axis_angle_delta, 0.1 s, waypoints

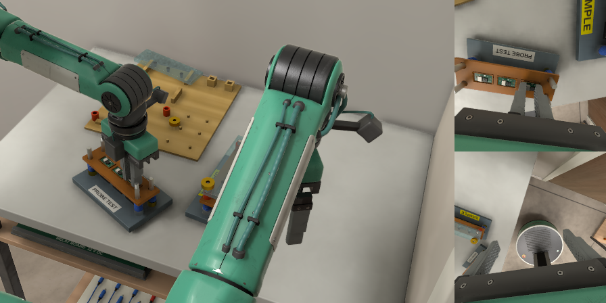R 578 11 301, 0 0 -100, 0 -100 0, 110. L 368 302 81, -1 0 -100, 60 -80 0, 15. Base. Camera 384 -530 917, 14 72 -68, 99 -15 5

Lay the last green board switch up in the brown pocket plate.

right position: 0.0 0.0 0.0; rotation: 0.62 -0.78 0.03 0.1
left position: 0.0 0.1 -0.5; rotation: -0.87 -0.39 -0.30 0.2; gripper: 1.3
base: 0.0 0.0 0.0
